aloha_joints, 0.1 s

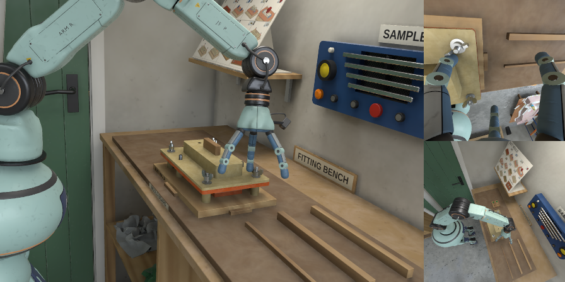R joints 23 34 85 -15 56 103, 479 -280 132, -12 -23 -97, -45 -86 26, 142, tips 0 -76 149, 71 41 147, -71 41 147. Torso joints 291. Base. Camera -24 -1071 475, 42 86 -29, 90 -43 6
[0.406, 0.602, 1.489, -0.259, 0.981, 1.797, 1.00, 0.000, -0.076, 0.149, 0.071, 0.041, 0.147, -0.071, 0.041, 0.147, 0.291, 0.000, 0.000, 0.000]

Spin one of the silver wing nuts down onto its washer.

[0.394, 0.647, 1.403, -0.250, 1.023, 1.792, 1.00, 0.000, -0.082, 0.146, 0.071, 0.041, 0.147, -0.071, 0.041, 0.147, 0.291, 0.000, 0.000, 0.000]
